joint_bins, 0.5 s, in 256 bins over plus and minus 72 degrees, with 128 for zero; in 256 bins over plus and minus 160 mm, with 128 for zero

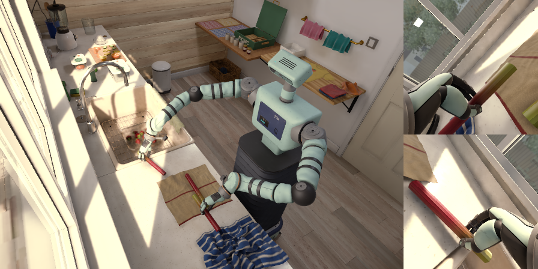R joints 72 48 -86 49 117 -38 -4, 656 -304 943, 0 0 -100, 93 37 0, 16, tips 13 24 105, 18 53 106, 4 53 105. L joints 75 55 -91 107 39 -71 118, 554 164 986, 29 0 -96, -96 0 -29, 17, tips 12 -22 104, 17 -52 105, 3 -52 105. Torso joints 338. Base. Camera 966 700 2063, -41 -62 -67, -86 51 6

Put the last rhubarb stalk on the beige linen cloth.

140 139 103 155 108 144 166 6 128 128 128 128 128 128 128 128 128 125 110 131 133 132 100 144 6 128 128 128 128 128 128 128 128 128 128 128 128 128
